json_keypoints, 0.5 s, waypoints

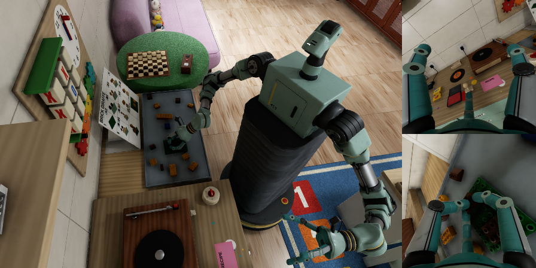R 484 -355 41, 69 -29 -67, -62 25 -75, 16, tips 0 -7 139, 20 4 144, -20 4 144. L 449 379 348, 84 -53 -7, -53 -85 3, 142, tips 0 82 147, 71 -41 147, -71 -41 147. Base. Camera 802 335 1138, -36 -47 -80, -82 57 3
{"right": {"points": [401.0, -320.6, 121.3, 494.8, -359.7, 55.0, 472.4, -350.6, 27.9], "thumb": [0.0, -6.9, 139.4], "index": [20.3, 4.2, 144.0], "middle": [-20.4, 4.4, 143.9]}, "left": {"points": [348.0, 442.7, 356.2, 406.3, 310.3, 349.9, 492.3, 447.6, 345.2], "thumb": [0.0, 82.0, 146.6], "index": [71.1, -41.0, 146.5], "middle": [-71.1, -41.0, 146.5]}, "base": [0.0, 0.0, 0.000]}

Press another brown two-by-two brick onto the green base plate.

{"right": {"points": [399.8, -320.0, 110.6, 488.7, -357.1, 38.2, 475.4, -351.8, 22.4], "thumb": [0.0, -9.4, 140.8], "index": [-11.6, 0.8, 126.1], "middle": [12.0, 0.9, 125.4]}, "left": {"points": [347.8, 442.7, 356.3, 406.1, 310.3, 349.9, 492.1, 447.6, 345.4]}, "base": [0.1, -0.1, 0.000]}
